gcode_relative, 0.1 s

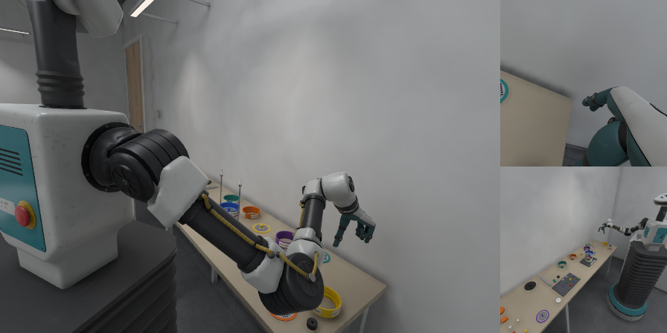R 477 -536 206, 0 0 -100, 71 -70 0, 96, tips 15 -12 123, 24 104 125, 6 106 125, -10 40 66, -21 39 59. Base. Camera -280 -485 609, 89 37 -26, 40 -92 7

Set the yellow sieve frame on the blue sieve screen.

G91 G1 X-4.7 Y3.4 Z-7.9 A0.1 B0.0 C1.0 S96.0
